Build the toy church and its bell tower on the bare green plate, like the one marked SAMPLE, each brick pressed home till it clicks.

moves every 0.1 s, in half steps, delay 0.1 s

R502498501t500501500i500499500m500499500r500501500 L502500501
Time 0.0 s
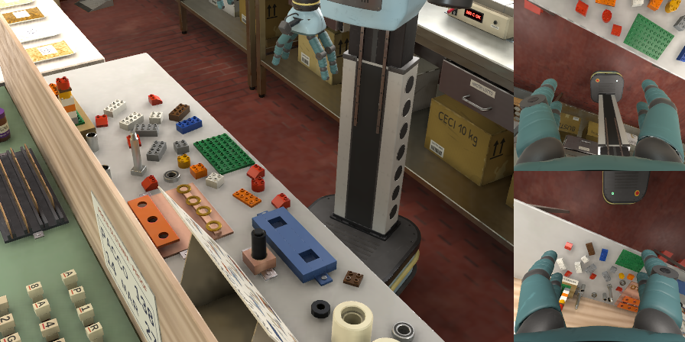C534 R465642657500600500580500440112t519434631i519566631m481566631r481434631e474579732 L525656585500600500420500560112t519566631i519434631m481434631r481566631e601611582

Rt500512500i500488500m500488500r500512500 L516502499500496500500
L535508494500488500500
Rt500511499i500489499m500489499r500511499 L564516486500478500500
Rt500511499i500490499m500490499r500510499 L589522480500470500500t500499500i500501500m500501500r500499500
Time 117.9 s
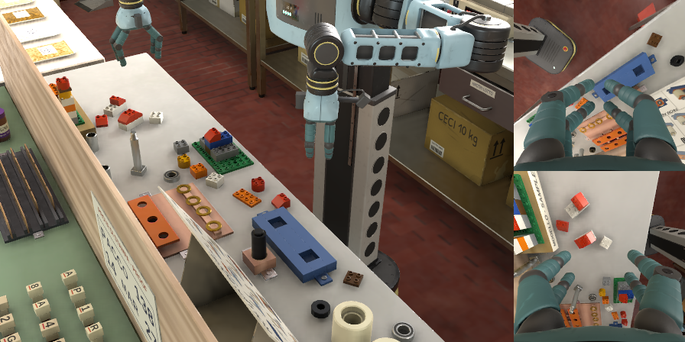C534 R420674640500600500589500546077t518453631i519546631m481546631r481454631e431636713 L529674526500600500489500401012t519514631i519486631m481486631r481514631e606625539

hold
hold
hold
hold
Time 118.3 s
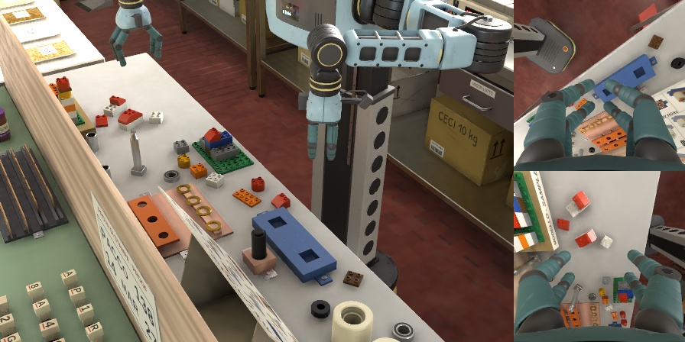C534 R421673639500600500589500546077t518453631i519546631m481546631r481454631e432635713 L531674525500600500489500401012t519514631i519486631m481486631r481514631e606625539

R501500506500494500500 L494504511500514500500
R503500502500486500500 L492512514500530500500
R506498502500476500500 L488520521500546500500
R506498502500470500500 L485524526500558500500
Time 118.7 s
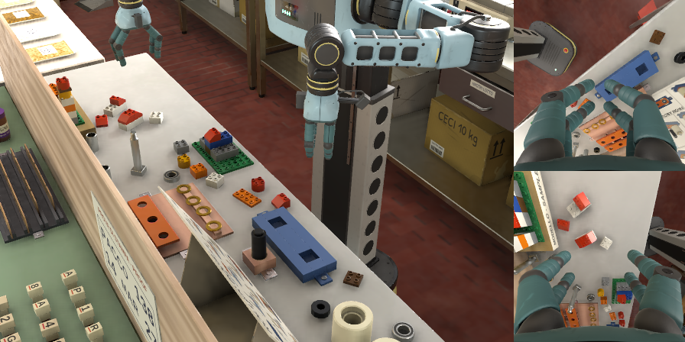C534 R420674640500600500586500551077t518453631i519546631m481546631r481454631e432635714 L529675527500600500477500403012t519514631i519486631m481486631r481514631e604625538

R506498505500466500500 L484526531500566500500
R505500506500466500500 L484526531500568500500
R505500506500464500500 L484526531500568500500
R505500506500464500500 L485526529500568503500
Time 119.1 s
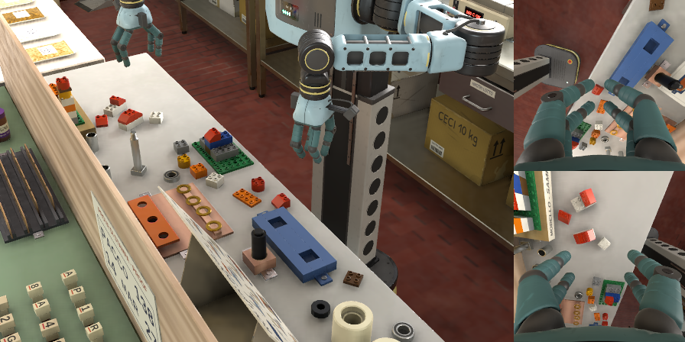C534 R421674640500600500575500566077t518453631i519546631m481546631r481454631e432635714 L526680532501600500445501417012t519514631i519486631m481486631r481514631e602626537

R506500505500464500500 L486528527500568503500
R508500506500466500500 L488528526500568500500
R507498508500466500500 L488528526500570500500e479500494
R505498506500466500500 L489528524500570500500
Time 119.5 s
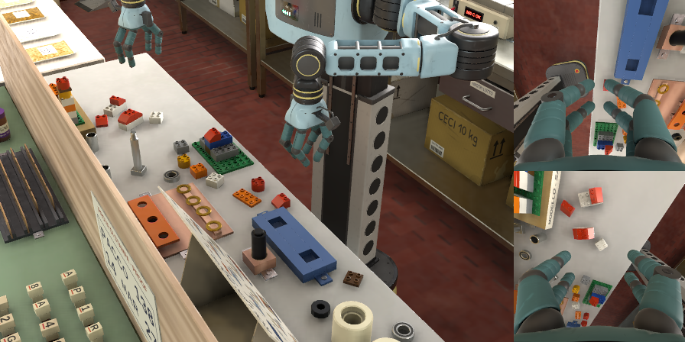C534 R422674641500600500558500581077t518453631i519546631m481546631r481454631e432635715 L523685536500600500415500448012t519514631i519486631m481486631r481514631e600627536

R505498506500464500500 L489528524500568503500
R505500506500464500500 L490528523500568503500
R504500508500464500500 L490528520500568500500
R502498507500466500500 L491528518500568500500
